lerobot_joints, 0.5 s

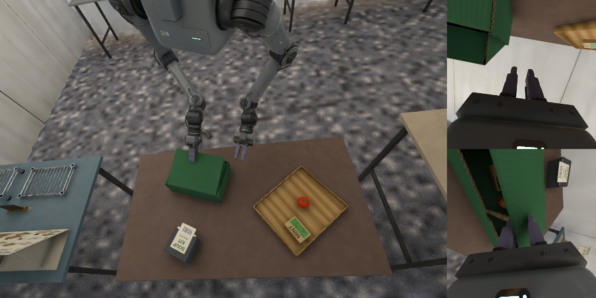R joints -18 8 -55 88 42 -25 97, 292 5 148, 68 14 -72, 71 13 69, 28. L joints -42 11 -28 84 45 29 25, 212 231 170, 95 15 -27, -16 99 -3, 21. Torso joints 750. Base. Camera 656 518 1107, -41 -34 -84, -44 89 -14
{"right_j1.pos": -18.5, "right_j2.pos": 7.6, "right_j3.pos": -55.2, "right_j4.pos": 88.2, "right_j5.pos": 41.7, "right_j6.pos": -25.3, "right_j7.pos": 96.6, "right_grip.pos": 30, "left_j1.pos": -42.1, "left_j2.pos": 10.7, "left_j3.pos": -28.3, "left_j4.pos": 83.5, "left_j5.pos": 44.9, "left_j6.pos": 28.5, "left_j7.pos": 25.0, "left_grip.pos": 22, "t1.pos": 749.9, "forward.pos": 0.0, "left.pos": 0.0, "turn_left.pos": 0.0}

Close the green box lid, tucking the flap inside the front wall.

{"right_j1.pos": -19.8, "right_j2.pos": 6.1, "right_j3.pos": -52.4, "right_j4.pos": 93.7, "right_j5.pos": 41.7, "right_j6.pos": -43.7, "right_j7.pos": 90.7, "right_grip.pos": 78, "left_j1.pos": -42.1, "left_j2.pos": 10.7, "left_j3.pos": -28.4, "left_j4.pos": 83.6, "left_j5.pos": 45.0, "left_j6.pos": 28.5, "left_j7.pos": 25.0, "left_grip.pos": 22, "t1.pos": 749.8, "forward.pos": -0.1, "left.pos": 0.0, "turn_left.pos": 0.0}
